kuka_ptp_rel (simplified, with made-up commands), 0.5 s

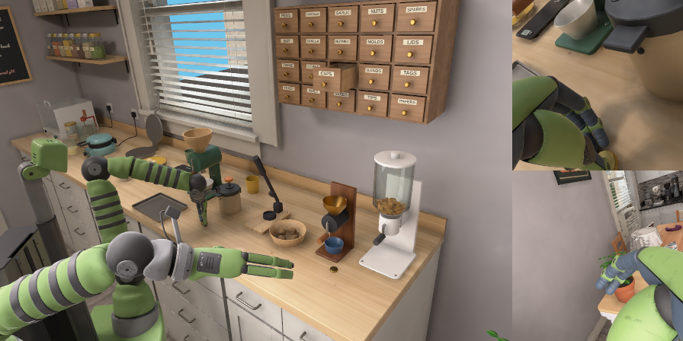R joints -20 -16 -7 90 -21 41 53, 548 -302 408, 55 57 -62, 81 -56 20, 118, tips 15 -28 141, 23 110 144, 6 110 144. L joints 4 -18 -12 128 -59 75 111, 316 520 16, 2 -6 -100, 27 -96 7, 34, tips 15 -16 146, 23 -65 143, 6 -66 143. Torso joints 283. Camera 555 -899 888, 1 91 -41, 100 -4 -7

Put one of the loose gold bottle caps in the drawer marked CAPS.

L: PTP_REL {A1 -3.28, A2 2.69, A3 6.43, A4 0.88, A5 3.34, A6 3.65, A7 5.33}
L: GRIP(35.2)
L: SET_index({index_x 0.8, index_y -1.4, index_z 0.8})
